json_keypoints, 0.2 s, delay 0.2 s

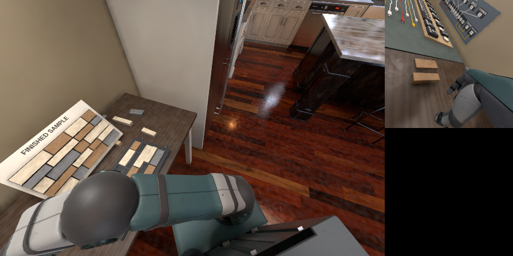R 119 657 908, 4 -1 -100, 5 100 -1, 31, tips 15 15 124, 15 78 125, 6 44 74. Base. Camera 10 149 1573, 57 -20 -80, -33 -94 0
{"arm": {"points": [114.4, 658.5, 1028.4, 118.1, 632.1, 908.7, 120.8, 682.7, 908.3], "thumb": [14.8, 15.2, 124.0], "index": [15.1, 78.1, 125.4], "middle": [6.5, 43.5, 73.7]}, "base": [0.0, 0.0, 0.000]}

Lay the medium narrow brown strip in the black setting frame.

{"arm": {"points": [48.1, 716.9, 1025.4, 70.5, 695.3, 906.8, 61.3, 744.9, 906.7], "thumb": [14.9, 15.0, 124.0], "index": [15.1, 78.7, 125.4], "middle": [6.5, 43.5, 73.1]}}
